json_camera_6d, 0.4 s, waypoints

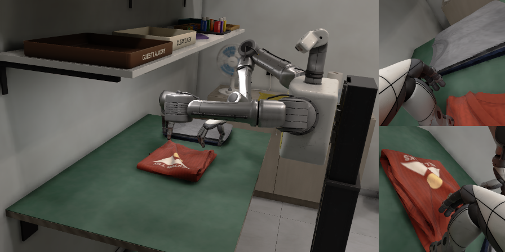R 104 84 1738, -7 94 32, -98 0 -19, 62, tips 12 12 134, 25 90 135, 7 90 136, -12 91 131. L -97 39 1826, -6 94 33, 7 33 -94, 62, tips 12 -11 135, 25 -90 136, 6 -90 136, -11 -91 132. Base. Camera 720, 6 -94 -33
{"right": {"position": [0.104, 0.084, 1.738], "rotation": [0.174, 0.331, -0.928, -0.983, -0.005, -0.186], "gripper": 0.062, "thumb": [0.012, 0.012, 0.134], "index": [0.025, 0.090, 0.135], "middle": [0.007, 0.090, 0.136], "ring": [-0.012, 0.091, 0.131]}, "left": {"position": [-0.097, 0.039, 1.826], "rotation": [0.996, 0.038, 0.086, 0.068, 0.333, -0.941], "gripper": 0.062, "thumb": [0.012, -0.011, 0.135], "index": [0.025, -0.090, 0.136], "middle": [0.006, -0.090, 0.136], "ring": [-0.011, -0.091, 0.132]}, "base": [0.000, 0.000, 0.000]}

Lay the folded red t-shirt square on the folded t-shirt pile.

{"right": {"position": [0.094, 0.086, 1.732], "rotation": [0.185, 0.339, -0.923, -0.981, 0.004, -0.195], "gripper": 0.063, "thumb": [0.012, 0.012, 0.134], "index": [0.025, 0.090, 0.136], "middle": [0.007, 0.091, 0.136], "ring": [-0.011, 0.091, 0.131]}, "left": {"position": [-0.110, 0.042, 1.817], "rotation": [0.995, 0.033, 0.096, 0.080, 0.332, -0.940], "gripper": 0.063, "thumb": [0.013, -0.012, 0.135], "index": [0.025, -0.090, 0.136], "middle": [0.006, -0.090, 0.136], "ring": [-0.011, -0.090, 0.132]}, "base": [-0.005, -0.003, -0.011]}
